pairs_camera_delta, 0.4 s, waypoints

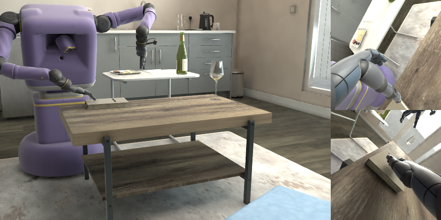R -461 -38 1869, 16 94 29, 90 -26 35, 14, tips 51 88 63, 26 117 96, 7 117 96. L -135 -266 2037, -7 100 -6, 9 -5 -99, 83, tips 17 11 104, 26 -92 107, 7 -92 107. Camera 874, 0 -98 -22

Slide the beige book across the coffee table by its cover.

R: position x=+25 y=-11 z=+17 rotation rx=-0.3 ry=+6.7 rz=+2.2 grip=+12 thumb thumb_x=+0 thumb_y=+0 thumb_z=+0 index index_x=+0 index_y=+12 index_z=-11 middle middle_x=+0 middle_y=+12 middle_z=-11 | L: position x=+0 y=+0 z=+0
